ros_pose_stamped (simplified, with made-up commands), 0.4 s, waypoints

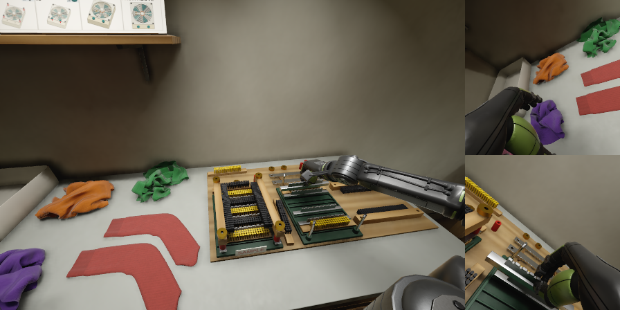R 415 -556 126, 19 -13 -97, 91 -35 23, 0, tips 15 39 124, 23 53 125, 6 53 124, -10 43 56, -22 41 51. L 472 289 264, 0 0 -100, -100 0 0, 96, tips 15 12 123, 21 -106 124, 4 -106 125, -13 -107 122, -28 -104 102. Base. Camera 99 -46 589, 73 -42 -54, -50 -87 0
right_pose: {position: {x: 0.4153, y: -0.5556, z: 0.1265}, orientation: {x: 0.821, y: 0.559, z: 0.045, w: 0.108}}
right_gripper: {position: 0.0000}
right_thumb: {thumb_x: 0.0153, thumb_y: 0.0393, thumb_z: 0.1236}
right_index: {index_x: 0.0231, index_y: 0.0534, index_z: 0.1251}
right_middle: {middle_x: 0.0063, middle_y: 0.0535, middle_z: 0.1245}
right_ring: {ring_x: -0.0100, ring_y: 0.0430, ring_z: 0.0558}
right_little: {little_x: -0.0217, little_y: 0.0415, little_z: 0.0506}
left_pose: {position: {x: 0.4724, y: 0.2886, z: 0.2638}, orientation: {x: 0.708, y: -0.707, z: 0.000, w: 0.000}}
left_gripper: {position: 0.0960}
left_thumb: {thumb_x: 0.0151, thumb_y: 0.0120, thumb_z: 0.1231}
left_index: {index_x: 0.0211, index_y: -0.1057, index_z: 0.1242}
left_middle: {middle_x: 0.0040, middle_y: -0.1062, middle_z: 0.1253}
left_ring: {ring_x: -0.0125, ring_y: -0.1069, ring_z: 0.1215}
left_little: {little_x: -0.0281, little_y: -0.1044, little_z: 0.1022}
base: {forward: 0.0000, left: 0.0000, turn_left: 0.000}

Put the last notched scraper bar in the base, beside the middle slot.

right_pose: {position: {x: 0.3771, y: -0.5805, z: 0.0891}, orientation: {x: 0.821, y: 0.559, z: 0.044, w: 0.112}}
right_gripper: {position: 0.0006}
right_thumb: {thumb_x: 0.0171, thumb_y: 0.0537, thumb_z: 0.1178}
right_index: {index_x: 0.0216, index_y: 0.0458, index_z: 0.1222}
right_middle: {middle_x: 0.0060, middle_y: 0.0470, middle_z: 0.1210}
right_ring: {ring_x: -0.0103, ring_y: 0.0424, ring_z: 0.0560}
right_little: {little_x: -0.0211, little_y: 0.0406, little_z: 0.0511}
left_pose: {position: {x: 0.4721, y: 0.2886, z: 0.2634}, orientation: {x: 0.708, y: -0.706, z: -0.001, w: 0.000}}
base: {forward: 0.0000, left: -0.0001, turn_left: 0.000}
